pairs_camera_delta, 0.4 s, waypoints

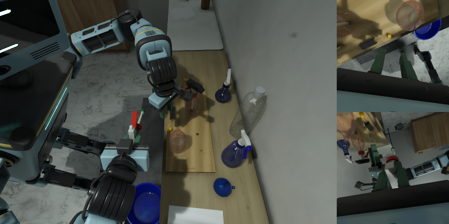R -100 68 521, 4 -48 87, -100 -1 3, 16. L -9 0 676, 4 58 81, -65 63 -42, 33. Base. Camera 720, -5 -58 -81

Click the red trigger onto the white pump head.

R: position x=+0 y=+0 z=+0 rotation rx=+0.3 ry=-0.1 rz=+0.3 grip=-16 | L: position x=+15 y=+41 z=+70 rotation rx=-0.2 ry=-0.9 rz=-1.9 | base forward=+0 left=+0 turn_left=+0.0
